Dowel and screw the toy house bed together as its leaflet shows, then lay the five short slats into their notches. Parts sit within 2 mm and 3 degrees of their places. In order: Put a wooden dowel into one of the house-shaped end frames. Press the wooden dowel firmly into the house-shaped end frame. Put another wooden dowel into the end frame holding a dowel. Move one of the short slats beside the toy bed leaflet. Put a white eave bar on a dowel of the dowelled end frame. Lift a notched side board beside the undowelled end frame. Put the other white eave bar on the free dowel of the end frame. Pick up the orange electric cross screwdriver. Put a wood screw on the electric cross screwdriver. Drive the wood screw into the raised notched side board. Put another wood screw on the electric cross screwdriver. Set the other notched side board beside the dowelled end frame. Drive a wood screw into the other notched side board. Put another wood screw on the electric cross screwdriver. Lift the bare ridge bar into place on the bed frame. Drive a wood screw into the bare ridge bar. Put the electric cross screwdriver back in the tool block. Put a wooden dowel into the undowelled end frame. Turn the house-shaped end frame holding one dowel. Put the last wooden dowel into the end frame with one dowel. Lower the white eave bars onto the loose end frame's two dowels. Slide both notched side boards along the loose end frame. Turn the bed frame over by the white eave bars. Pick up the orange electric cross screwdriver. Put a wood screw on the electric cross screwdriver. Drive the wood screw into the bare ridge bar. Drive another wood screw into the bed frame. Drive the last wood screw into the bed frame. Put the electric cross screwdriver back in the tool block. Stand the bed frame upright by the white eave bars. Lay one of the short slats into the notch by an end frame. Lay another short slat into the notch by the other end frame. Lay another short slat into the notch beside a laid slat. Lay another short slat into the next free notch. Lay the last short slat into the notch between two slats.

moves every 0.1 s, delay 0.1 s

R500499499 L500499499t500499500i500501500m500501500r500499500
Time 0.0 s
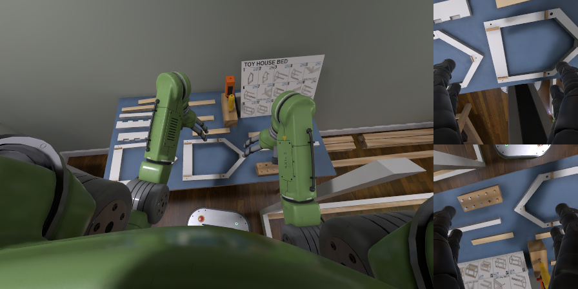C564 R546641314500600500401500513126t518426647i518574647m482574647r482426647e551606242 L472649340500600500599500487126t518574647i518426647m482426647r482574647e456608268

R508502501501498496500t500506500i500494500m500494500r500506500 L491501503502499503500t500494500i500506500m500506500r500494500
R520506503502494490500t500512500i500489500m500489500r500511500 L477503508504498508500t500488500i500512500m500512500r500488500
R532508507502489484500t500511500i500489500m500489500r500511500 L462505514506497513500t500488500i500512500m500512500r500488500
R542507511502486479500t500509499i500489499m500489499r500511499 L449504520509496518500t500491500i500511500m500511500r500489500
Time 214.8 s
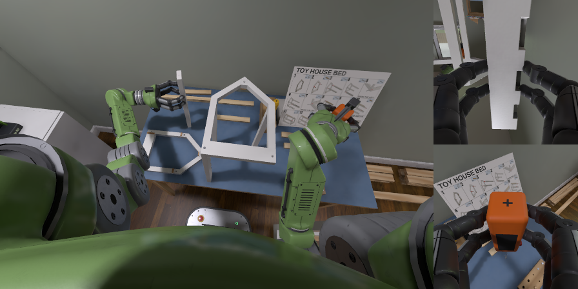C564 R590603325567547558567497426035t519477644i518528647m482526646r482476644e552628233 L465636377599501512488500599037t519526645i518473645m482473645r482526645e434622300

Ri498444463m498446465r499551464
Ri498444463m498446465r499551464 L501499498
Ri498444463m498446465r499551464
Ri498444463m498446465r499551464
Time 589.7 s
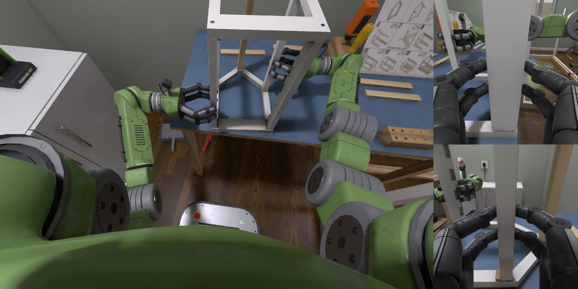C564 R551599380400499504504497600015t518485644i518516645m482515645r482485645e582589308 L498601338600501496496501400044t519529646i518469647m482469646r482530646e451615267

Li500494500m500494500
Lm500496500
hold
hold
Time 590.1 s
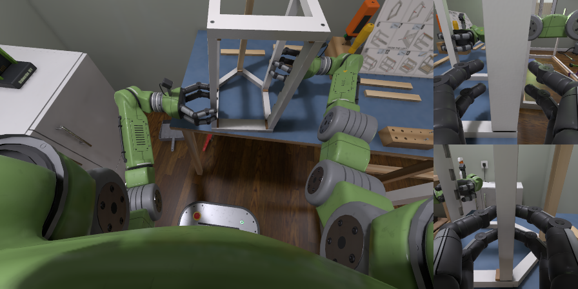C564 R551599380400499504504497600015t518485644i518516645m482515645r482485645e582589308 L498601338600501496496501400058t519537646i518463647m482463646r482537646e451615267

L497501500i500501500r500499500
L483502501498500500500t500494500i500505500m500505500r500494500
L468503503t500490500r500490500
L460502516t500495500i500505500r500495500
L461500531499500501500t500495500i500505500m500505500r500495500
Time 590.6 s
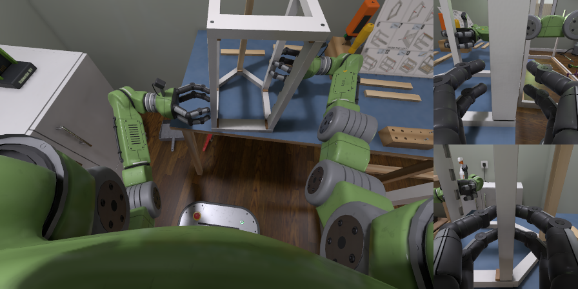C564 R551599380400499504504497600015t518485644i518516645m482515645r482485645e582589308 L491602338600501496496499400050t519532646i518466647m482466646r482533647e450614268

L473498547i500505500m500505500r500497500
L487498558i500505500
L499498562t500493499i500510498m500509498r500490498
L506497560t500499500i500502500m500501500r500499500
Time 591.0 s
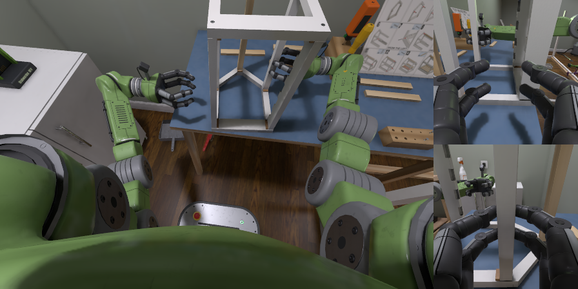C564 R551599380400499504504497600015t518485644i518516645m482515645r482485645e582589308 L480602360600501495495498400039t519527646i518472647m482472646r482527647e441608294

L514497552t500501500
L521498542r500504501
L525500525500497501500i500498500
L525500510
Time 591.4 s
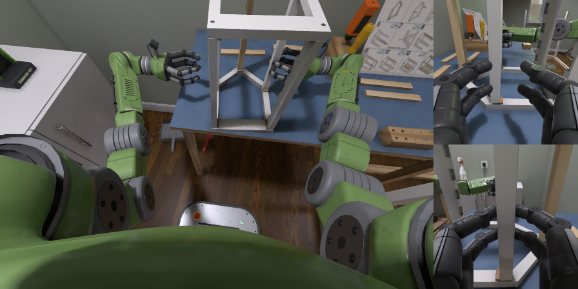C564 R551599379400499504504497600015t519485644i518516645m482515645r482484645e582589307 L486601380600501495495498400037t519527646i518474647m482473646r482526646e442602309

L517500502
L506500501500499500500
hold
hold
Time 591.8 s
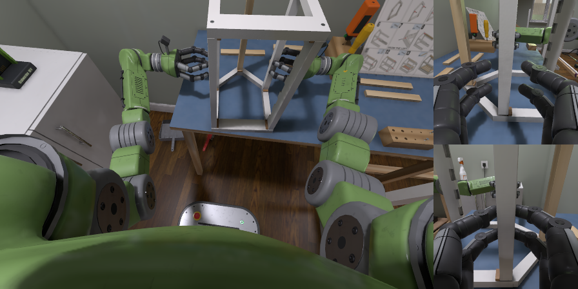C564 R551599379400499504504497600015t518485644i518516645m482515645r482485645e582589308 L492601382600502497497498400038t519527646i518473646m482473646r482527647e443603308

L510497500501500500500
L519494500
L520495500501500500500
L515497500
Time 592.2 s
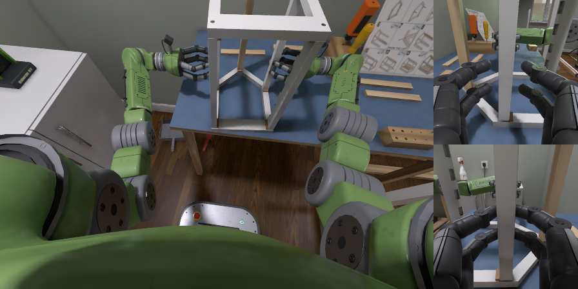C564 R551599379400499504504497600015t518485644i518516645m482515645r482485645e582589308 L496600382600502497497499400038t519527646i518473646m482473646r482527647e445603308

L509499500
hold
hold
Lt500498500i500502500m500502500r500497500
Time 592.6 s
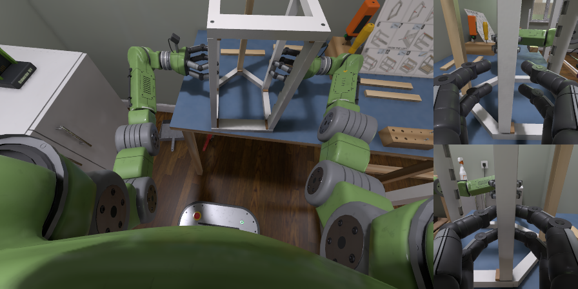C564 R551599379400499504504497600015t518485644i518516645m482515645r482485645e582589308 L500599382600502497497500400038t519527646i518473646m482473646r482527647e447604308

Lt500492500i500508500m500508500r500492500
Lt500489500i500512500m500511500r500488500
Lt500489500i500512500m500511500r500488500
Lt500493500m500508500r500496500
Lt500489496i500515494m500515494r500483493
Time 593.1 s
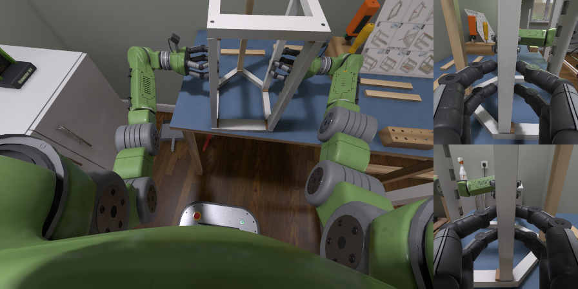C564 R551599379400499504504497600015t518485644i518516645m482515645r482485645e582589308 L500599381600502497497500400019t519518647i518483647m482482647r482518647e447604307

Lt500474485i500536477m500536478r500463476
Lt500462473i500550458m500550459r500449457
Lt500462473i500550458m500549459r500449457
Lt500463474i500549459m500549460r500450459
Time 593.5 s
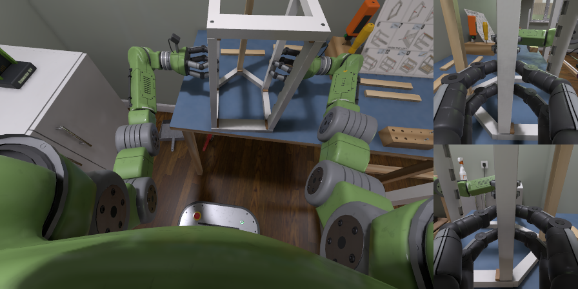C564 R551599379400499504504497600015t518485644i518516645m482515645r482485645e582589308 L500599381600502497497500400015t519515645i518485645m482485645r482515645e447604307

hold
Lt500464475
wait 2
L498502501
R499511498 L498504501
R499512498498499499500 L498505501
R499513498 L498507501
R499514498 L498509501
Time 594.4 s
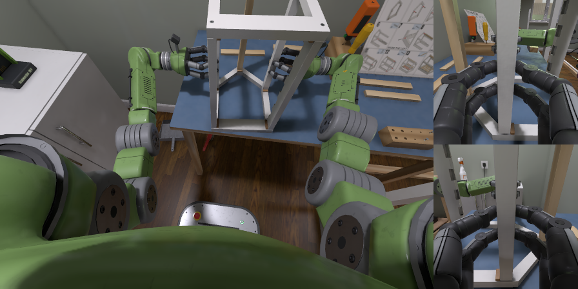C564 R551599380400499504504498600015t518485644i518516645m482515645r482485645e582589308 L500599382600501497497500400015t519515645i518485645m482485645r482515645e447604308

L498510501
R499515499 L499512501
R499516499 L499514502
R499517499 L498515502
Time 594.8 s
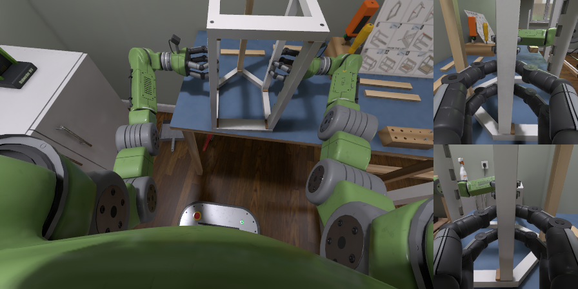C564 R551600380400499504504498600015t519485644i518516645m482515645r482485645e582589309 L500600382600501497497501400015t519515645i518485645m482485645r482515645e447604309

R499518499 L499516502
L499518502
R499519499 L499519502
hold
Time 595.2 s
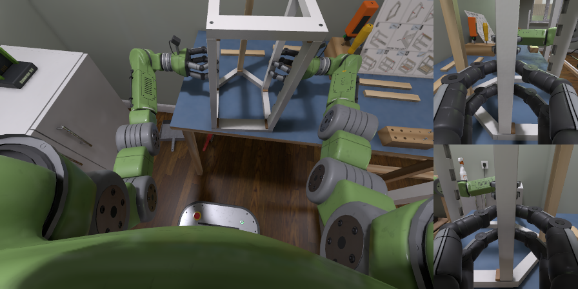C564 R551600381400499504504497600015t519485644i518516645m482515645r482485645e582589310 L500600383600500497497501400015t519515645i518485645m482485645r482516645e447604309

R499518500497499499500
hold
hold
R499519500 L499518502
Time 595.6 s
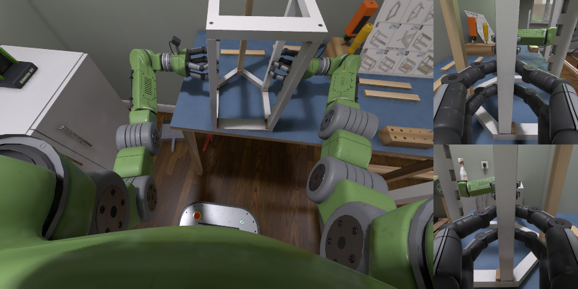C563 R551600381400499504504498600015t519485644i518516645m482515645r482485645e582588310 L500600383600500497497501400015t519515645i518485645m482485645r482515645e447604310

L499519502
R500520500 L499520502
R500521500 L499520502
R500521500 L499521502
R500522500 L499522502
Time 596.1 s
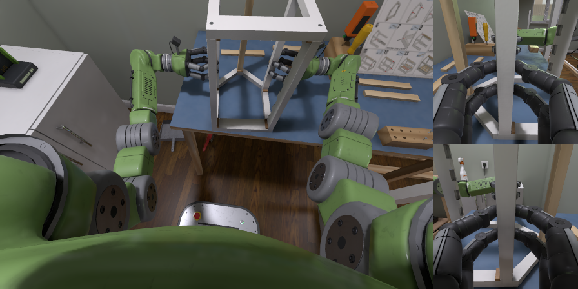C563 R551600381400499504504498600015t519485644i518516645m482515645r482485645e583588311 L500601383600500497497501400015t519515645i518484646m482485645r482515645e447604310

R500523500 L499522502
L499522502
R500523500
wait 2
L499523503
L499524503
hold
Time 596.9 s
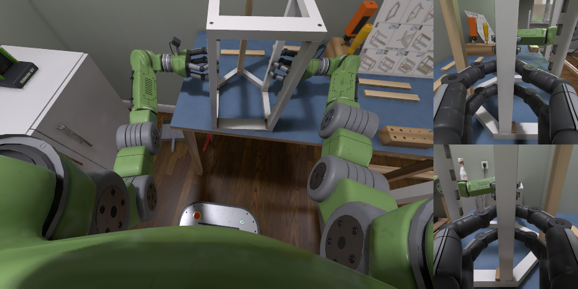C563 R551600382400499504504497600015t519485644i518516645m482515645r482485645e583588312 L500601384600500497497502400015t520515645i518484646m482485645r482516645e447604311

L499525502
hold
L499525503
hold
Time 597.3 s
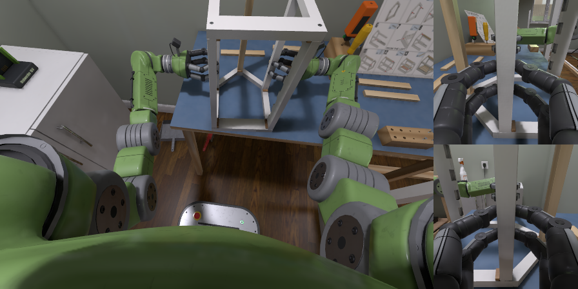C563 R551600382400499504504497600015t519485644i518516645m482515645r482485645e583588312 L500602384600500497497502400015t520515645i518484646m482485645r482516645e447605311

hold
R500520500 L500520502
R500517500 L500517502
R500515500 L500514502
R500512500 L500511501
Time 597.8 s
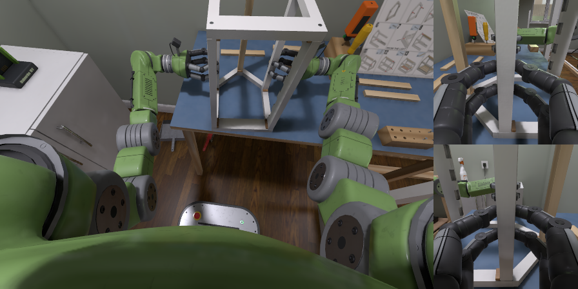C564 R551600381400499504504498600015t519485644i518516645m482515645r482485645e583588310 L500601383600500497497501400015t520515645i518484645m482485645r482515645e447605310

R500509499 L499509501
R500506499 L500506501
hold
R499506499499500500500
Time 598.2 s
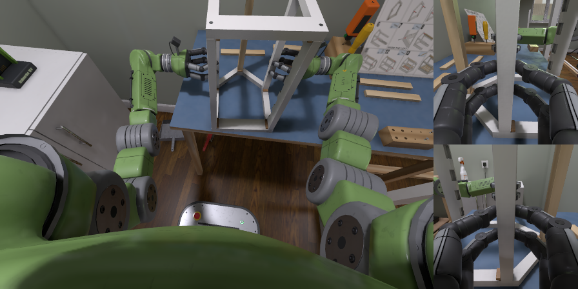C564 R551600380400500504504499600015t518485644i518516645m482515645r482485645e582588309 L500601382600501497497500400015t520515645i518485645m482485645r482515645e447604308

hold
hold
R499490500501500500500 L499490501501500500500
R499474501504500499500 L499474502504500500500
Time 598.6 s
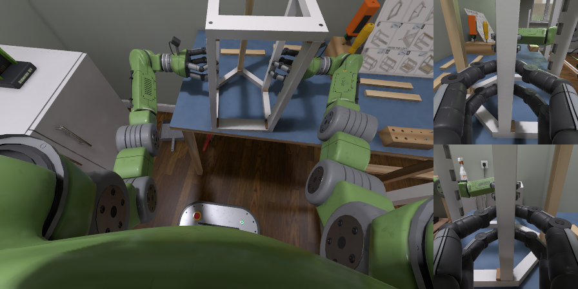C564 R551600380400500504504499600015t518485644i518516645m482515645r482485645e582589308 L500601382600501497497500400015t520515645i518485645m482485645r482515645e447604308

R498459503512500499500 L499460505513500499500
R497454503519500498500 L497458506520501498500
R496457504523500497500 L497462508523501497500
R496463506524500497500 L497467510523500497500
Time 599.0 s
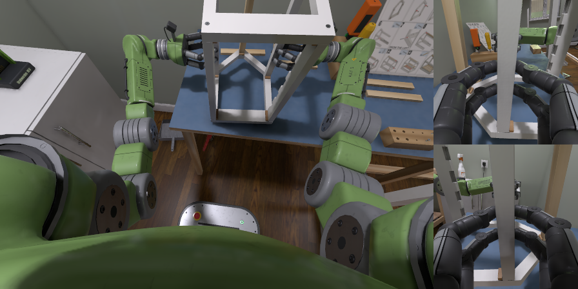C564 R550583381400502505504477597015t518484645i518515645m482516645r482485645e581584307 L499586384600499495496523403015t519516645i518485645m482484645r482515645e446598312

R496469507524500497500 L497472511523500497500
R496472505523501498500 L498474510523500497500i500548461r500451460
R496476503523501498500 L498477509523500497500
R496479503523500498500 L498481507523501497500
